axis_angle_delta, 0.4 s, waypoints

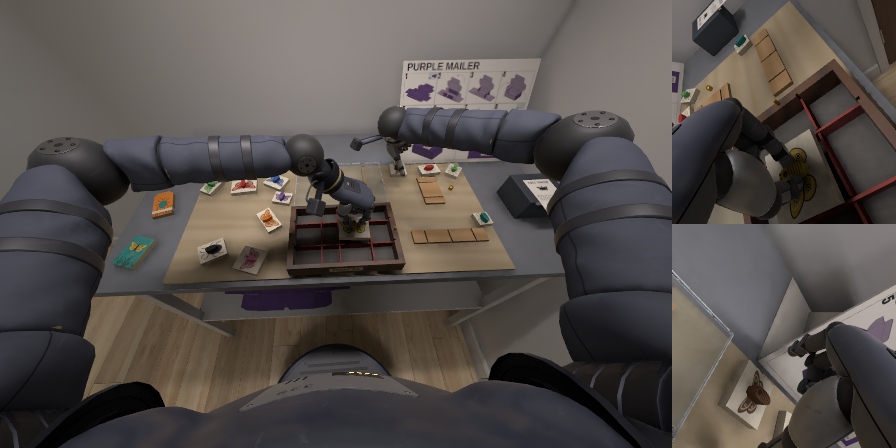R 694 -246 60, -3 -43 -90, 100 -8 0, 71, tips 15 -12 123, 15 104 124, 6 44 75, -10 40 66, -21 39 60. L 444 -73 74, 0 0 -100, 1 100 0, 2, tips 15 -34 124, 16 -56 125, 6 -45 62, -10 -42 56, -22 -42 51. Base. Camera 123 -5 524, 58 -4 -81, -6 -100 0

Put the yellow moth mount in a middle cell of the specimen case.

right position: 0.0 0.0 0.0; gripper: 4.7; thumb: 0.0 1.8 0.2; index: 0.0 -1.3 0.1; middle: 0.0 0.0 0.0; ring: 0.0 0.0 0.0; little: 0.0 0.0 0.0
left position: -0.1 -0.1 0.0; rotation: -0.64 0.05 0.77 2.0; gripper: 0.0; thumb: 0.2 -1.0 -0.3; index: 0.2 1.0 -0.4; middle: 0.0 0.0 0.0; ring: 0.0 0.1 0.1; little: 0.0 0.0 0.0
base: 0.0 0.0 0.0
